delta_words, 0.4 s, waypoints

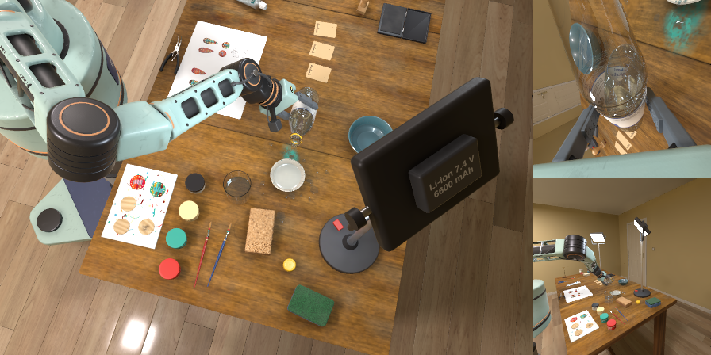R 102 989 508, 68 74 2, -72 67 -19, 59. Camera 1980, 0 95 32, 100 0 0

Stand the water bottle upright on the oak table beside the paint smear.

R left 2 up 10 near 1 tipnear 5 ccw 2 close 6
